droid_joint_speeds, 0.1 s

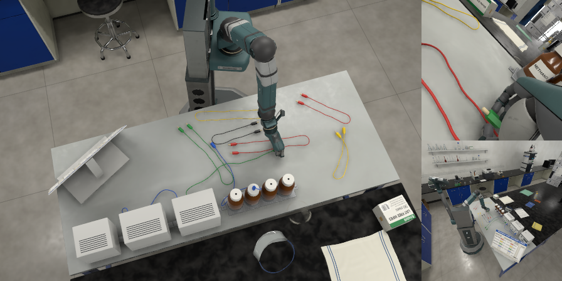R joints 62 47 123 -27 0, 304 -422 -4, 0 0 -100, 47 -88 0, 11, tips 17 28 107, 17 66 107, 6 43 72. Torso joints 661. Base. Camera 120 -1260 1943, -6 41 -91, 100 9 -3

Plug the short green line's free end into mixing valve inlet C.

[0.00, -0.04, 0.02, 0.02, 0.00, 0.90, 0.000, 0.020, -0.017, 0.000, 0.000, 0.000, 0.000, 0.000, 0.000, 0.000, 0.000, 0.000, 0.00]
